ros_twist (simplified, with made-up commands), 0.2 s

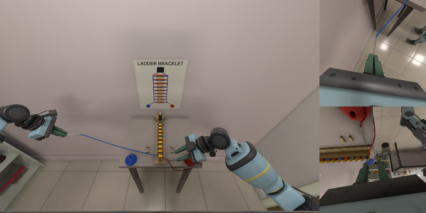R 378 -87 110, 0 70 -71, -99 -12 -11, 25. L 478 513 142, 24 -24 -94, -95 -26 -17, 3. Base. Head 0 40. Camera 137 0 621, 77 0 -64, 0 -100 0

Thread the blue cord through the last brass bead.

right_twist: {linear: {x: 0.000, y: 0.000, z: 0.000}, angular: {x: 0.00, y: 0.00, z: 0.00}}
right_gripper: {position: 0.025}
left_twist: {linear: {x: -0.010, y: -0.039, z: 0.000}, angular: {x: -0.06, y: 0.09, z: 0.13}}
left_gripper: {position: 0.000}
cmd_vel: {linear: {x: 0.000, y: 0.000}, angular: {z: 0.00}}
head: {pan: 0.00, tilt: 0.00}
